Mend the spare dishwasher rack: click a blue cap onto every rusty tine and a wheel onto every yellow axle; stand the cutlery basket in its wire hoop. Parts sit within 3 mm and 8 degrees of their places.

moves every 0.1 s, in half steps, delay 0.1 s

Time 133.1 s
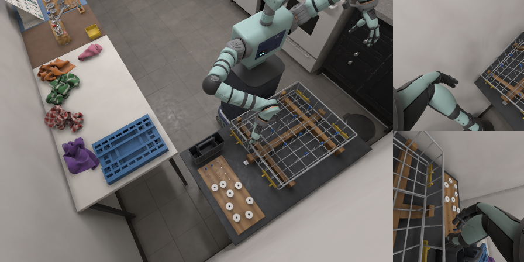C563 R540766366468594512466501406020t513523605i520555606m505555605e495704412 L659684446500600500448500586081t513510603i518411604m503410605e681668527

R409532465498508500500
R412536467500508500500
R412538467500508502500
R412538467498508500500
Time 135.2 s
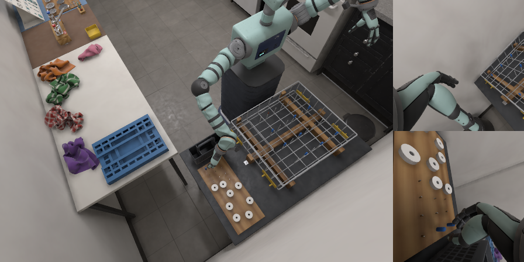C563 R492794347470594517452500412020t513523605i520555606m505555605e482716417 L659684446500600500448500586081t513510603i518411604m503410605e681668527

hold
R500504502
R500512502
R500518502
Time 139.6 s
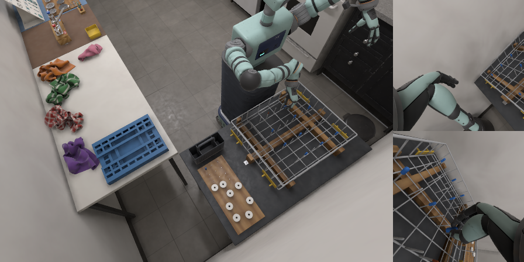C563 R597762415468594487538500407004t513531604i520547605m505548605e541695408 L659684446500600500448500586081t513510603i518411604m503410605e681668527

R553512583500480498500
R545522573502482498500
R527534546
R510538518
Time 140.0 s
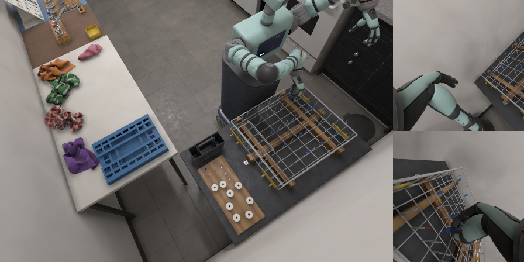C563 R609765433471594482551499414004t513531604i520547605m505548605e560695414 L660684446500600500448500586081t513510603i518411604m503410605e681668527

R501524504
hold
R496498501
hold
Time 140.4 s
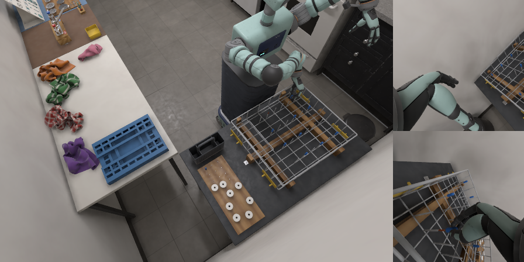C563 R611771435471594482551500414004t513531604i520547605m505548605e564699415 L660684446500600500448500586081t513510603i518411604m503410605e681668527

hold
hold
R496498501
R494498499
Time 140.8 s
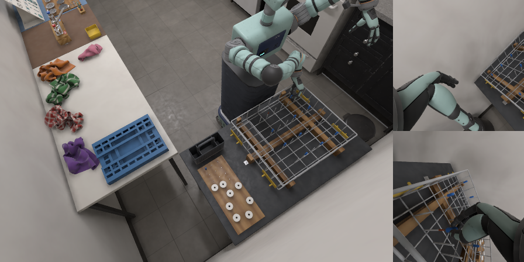C563 R611771435471594482551500414004t513531604i520547605m505548605e563699415 L660684446500600500448500586081t513510603i518411604m503410605e681668527

hold
R496498501
hold
hold
R500498502
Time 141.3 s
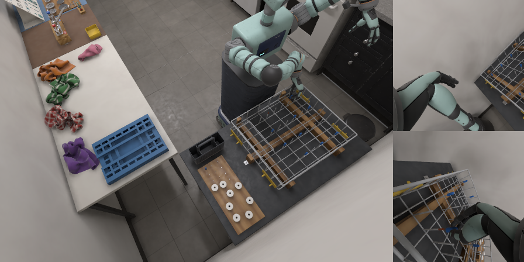C563 R610771435471594483551500414004t513531604i520547605m505548605e563699415 L659684446500600500448500586081t513510603i518411604m503410605e681668527

hold
R500508500e503516495
R498520500e505528495
R498524500
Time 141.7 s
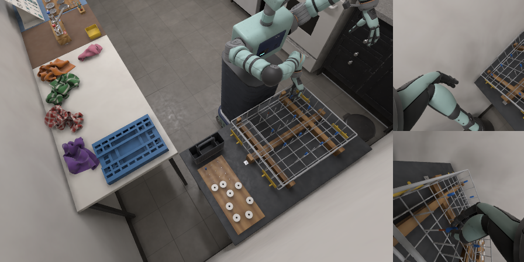C563 R611772435471594483551500414004t513531604i520547605m505548605e564700414 L660684446500600500448500586081t513510603i518411604m503410605e681668527

R498522500t501502499i500499500
R496516503t500501500m500499500
R496510503t500499500i500501500m500501500
Rt500499500m500502500
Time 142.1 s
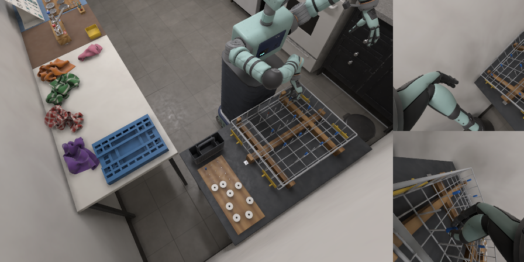C563 R611777435471594483551500414004t513531604i520547605m505548605e565704414 L660684446500600500448500586081t513510603i518411604m503410605e681668527

R498500500t500498500i500502500m500503500
Rt500497500i500503500m500503500
R498496500t500494500i500507500m500506500
R498482500
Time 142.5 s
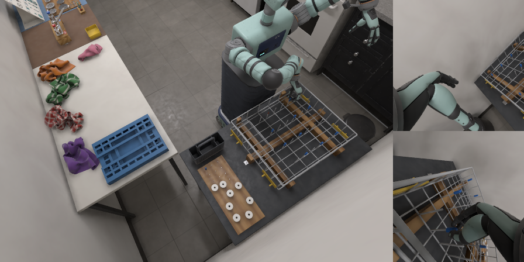C563 R611778435471594483551500414009t513529604i520549605m505550605e565705414 L660684446500600500448500586081t513510603i518411604m503410605e681668527

R498468500i500505500
R499468496t500498500
R504474489
R507484484
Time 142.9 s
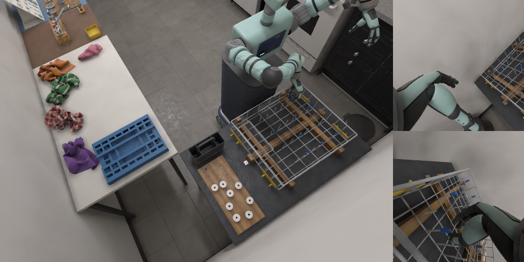C563 R611774435471594482551500414019t513524604i520555605m505555605e564701414 L660684446500600500448500586081t513510603i518411604m503410605e681668527

R509494482
R506502487e494520491
R499504496
hold
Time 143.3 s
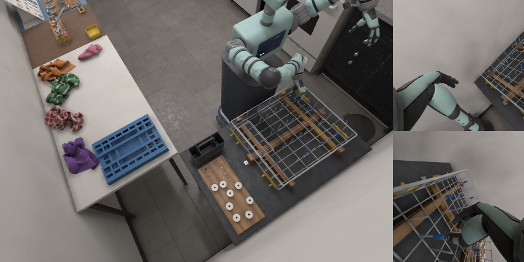C563 R613773431471594483551500414019t513523604i520555605m505555605e562703413 L660684446500600500448500586081t513510603i518411604m503410605e681668527

R498498502
R498498502
hold
hold
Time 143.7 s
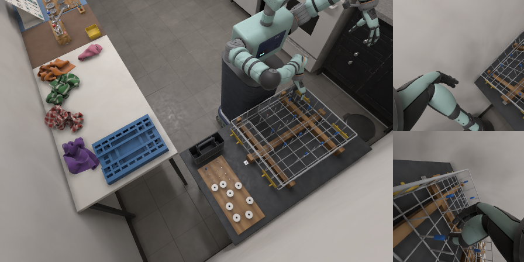C563 R613773431471594482551500414020t513523604i520555605m505555605e562703413 L659684446500600500448500586081t513510603i518411604m503410605e681668527

R498504500
R496510503
R496514503
R496516501
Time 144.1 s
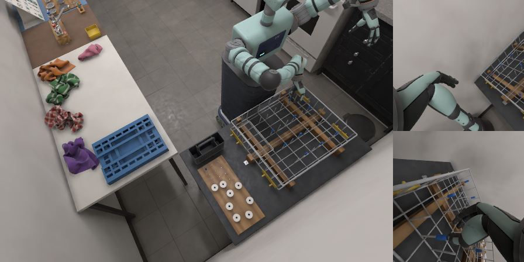C563 R613775431471594483551500414020t513523604i520555605m505555605e562704413 L660684446500600500448500586081t513510603i518411604m503410605e681668527

R496516501
R496520499
R495524497t503498501
R493526495t506497501
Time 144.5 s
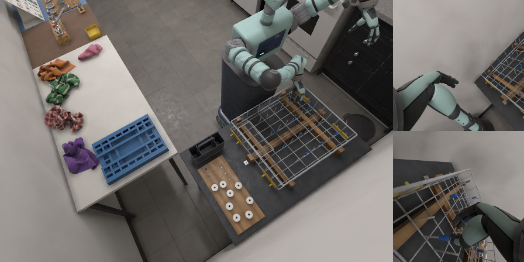C563 R614776432471594483552500414018t508525603i520555605m505555605e563705413 L660684447500600500448500586081t513510603i518411604m503410605e681668527

Rt508496502
Rt510496502
Rt512496503
Rt513495503
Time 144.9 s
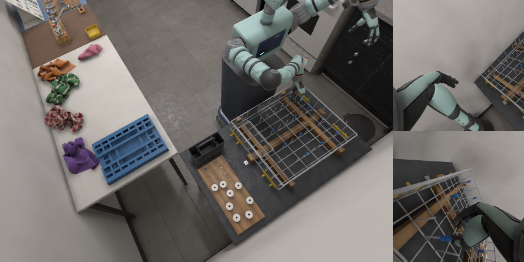C563 R614776432471594483552501414018t506525602i520555605m505555605e563706413 L660684447500600500448500586081t513510603i518411604m503410605e681668527

R490518492t514495503
R488500492t515495503
R485476489t515495502
R474458471498506498500t512496501e463474489
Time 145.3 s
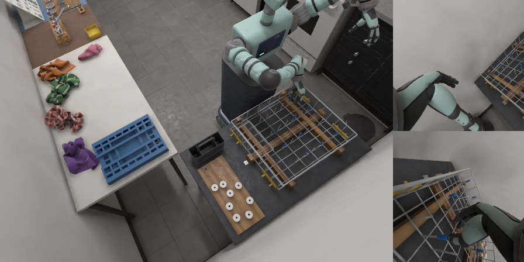C563 R613775431470594483551501414020t515523605i520555605m505555605e563705412 L660684446500600500448500586081t513510603i518411604m503410605e681668527

R460448451498514498500t499500500
R446462431498520500500t492502499
R435480419498522500500t491503499
R433490411500524500500e414510476
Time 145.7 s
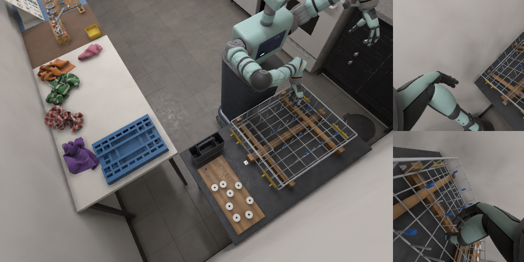C563 R602766416469594486540500408021t515522605i520555605m505555605e546699408 L659684446500600500448500586081t513510603i518411604m503410605e681668527

R433494407500526500500e415516480
R431492410498526500500e418512488
R426490417498526500500
R422492424498526500500
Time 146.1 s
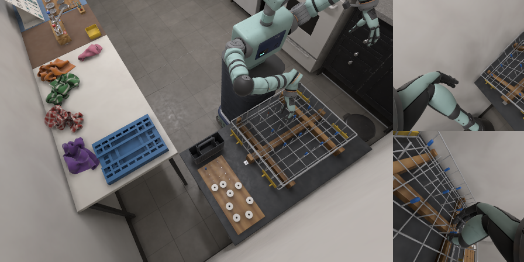C563 R589766399467594492523500403020t513523604i520555605m505555605e531701405 L659684446500600500448500586081t513510603i518411604m503410605e681668527

R418490429498526500500
R413492434500524502500
R408492439500524502500
R405494443498526500500
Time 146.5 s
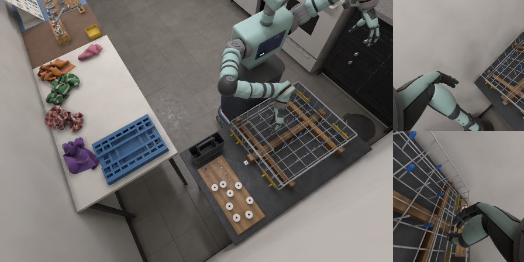C563 R568764381466594500502501400020t513523604i520555605m505555605e510702407 L659684446500600500448500586081t513510603i518411604m503410605e681668527

R404494448498526500500
R402498450498526500500
R401506452500526500500
R401512454500524502500
